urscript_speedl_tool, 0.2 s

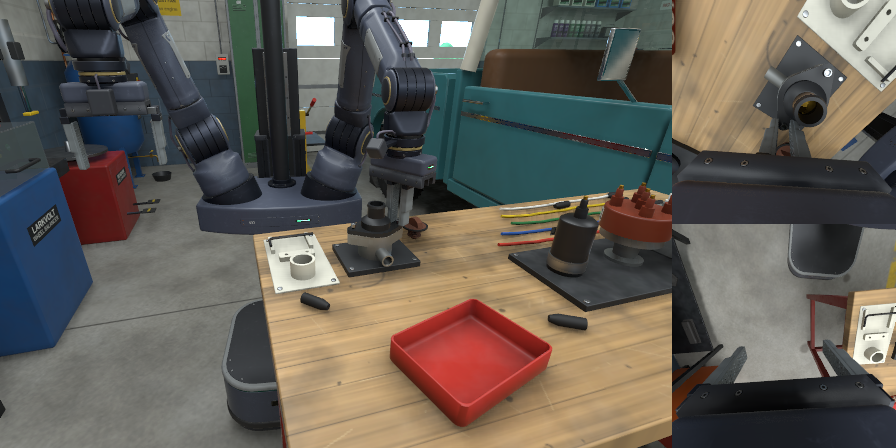R -359 149 599, 0 100 0, 96 0 27, 110. L 116 265 620, 0 100 0, -72 0 70, 15. Base. Camera 1187, 0 41 91, 100 0 0

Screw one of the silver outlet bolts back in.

speedl(in_tool([0.001, -0.002, 0.000, 0.00, 0.00, 0.00]), a=5) # right
rq_move(1) # right
speedl(in_tool([0.000, 0.002, -0.004, 0.00, 0.00, -0.22]), a=5) # left
rq_move(255) # left
set_base([0.000, 0.000, 0.00])
